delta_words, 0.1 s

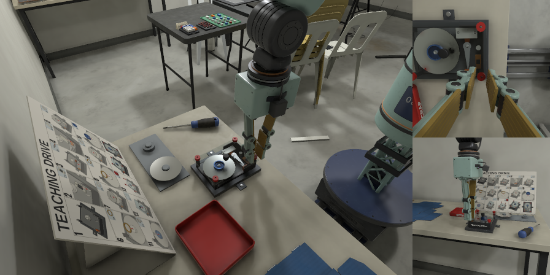R 126 505 479, 0 100 0, 91 0 42, 23. Base. Camera 1360, -2 68 73, 100 3 0

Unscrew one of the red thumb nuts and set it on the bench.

R right 0 cw 21 B500500500
